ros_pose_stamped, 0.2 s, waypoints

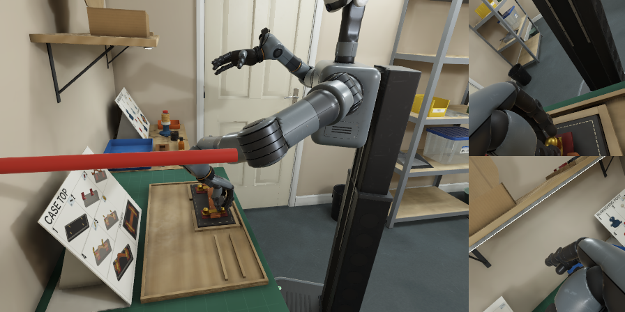R 461 -118 1330, 35 85 -40, 91 -40 -5, 96, tips 17 -13 122, 29 106 123, 6 107 125, -18 107 121. L 401 163 872, 0 1 -100, 68 73 0, 10, tips 17 -34 123, 25 -61 124, 6 -60 125, -13 -40 66. Base. Camera 218 1036 1440, 15 -91 -38, -98 -19 5
right_pose: {position: {x: 0.4607, y: -0.1180, z: 1.3300}, orientation: {x: -0.708, y: -0.445, z: -0.448, w: 0.317}}
right_gripper: {position: 0.0960}
right_thumb: {thumb_x: 0.0168, thumb_y: -0.0127, thumb_z: 0.1219}
right_index: {index_x: 0.0291, index_y: 0.1059, index_z: 0.1235}
right_middle: {middle_x: 0.0056, middle_y: 0.1070, middle_z: 0.1246}
right_ring: {ring_x: -0.0180, ring_y: 0.1068, ring_z: 0.1211}
left_pose: {position: {x: 0.4012, y: 0.1626, z: 0.8720}, orientation: {x: -0.366, y: -0.931, z: -0.003, w: 0.003}}
left_gripper: {position: 0.0100}
left_thumb: {thumb_x: 0.0168, thumb_y: -0.0336, thumb_z: 0.1234}
left_index: {index_x: 0.0247, index_y: -0.0605, index_z: 0.1244}
left_middle: {middle_x: 0.0056, middle_y: -0.0596, middle_z: 0.1246}
left_ring: {ring_x: -0.0131, ring_y: -0.0404, ring_z: 0.0665}
base: {forward: 0.0000, left: 0.0000, turn_left: 0.000}

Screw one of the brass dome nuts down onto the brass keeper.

right_pose: {position: {x: 0.4611, y: -0.1184, z: 1.3295}, orientation: {x: -0.708, y: -0.445, z: -0.448, w: 0.317}}
left_pose: {position: {x: 0.4039, y: 0.1618, z: 0.8703}, orientation: {x: -0.635, y: -0.772, z: -0.003, w: 0.004}}
left_gripper: {position: 0.0000}
left_thumb: {thumb_x: 0.0174, thumb_y: -0.0399, thumb_z: 0.1217}
left_index: {index_x: 0.0247, index_y: -0.0580, index_z: 0.1236}
left_middle: {middle_x: 0.0056, middle_y: -0.0567, middle_z: 0.1229}
left_ring: {ring_x: -0.0131, ring_y: -0.0404, ring_z: 0.0645}
base: {forward: 0.0001, left: 0.0000, turn_left: -0.001}
